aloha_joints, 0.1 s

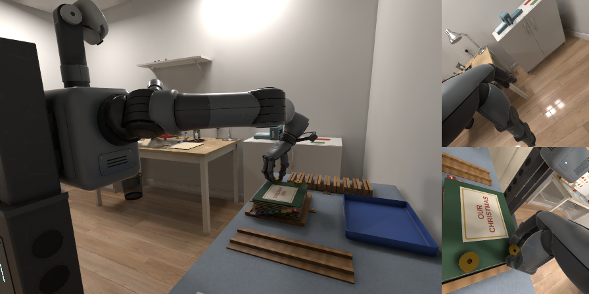R joints 63 76 -66 77 123 -106 -126, 497 -414 70, -1 0 -100, -79 61 1, 18, tips 16 28 123, 25 63 124, 6 63 125, -13 40 62. L joints 52 49 -30 116 47 -99 54, 599 154 233, 0 0 -100, -100 0 0, 96, tips 17 13 122, 29 -106 123, 6 -107 125, -18 -107 121. Torso joints 574. Base. Camera -297 -659 348, 84 51 -19, 51 -86 -3
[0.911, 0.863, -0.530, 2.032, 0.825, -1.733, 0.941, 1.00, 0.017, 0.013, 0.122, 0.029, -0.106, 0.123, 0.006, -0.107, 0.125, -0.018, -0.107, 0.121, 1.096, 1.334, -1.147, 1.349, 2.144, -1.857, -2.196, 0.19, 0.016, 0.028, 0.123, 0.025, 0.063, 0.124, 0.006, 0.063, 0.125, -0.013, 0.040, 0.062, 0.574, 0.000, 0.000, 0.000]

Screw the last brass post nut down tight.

[0.912, 0.863, -0.530, 2.031, 0.825, -1.734, 0.941, 1.00, 0.017, 0.013, 0.122, 0.029, -0.106, 0.123, 0.006, -0.107, 0.125, -0.018, -0.107, 0.121, 1.015, 1.458, -1.098, 1.409, 2.291, -1.619, -1.848, 0.04, 0.017, 0.038, 0.121, 0.025, 0.058, 0.123, 0.006, 0.056, 0.122, -0.013, 0.040, 0.059, 0.574, 0.000, 0.000, 0.000]
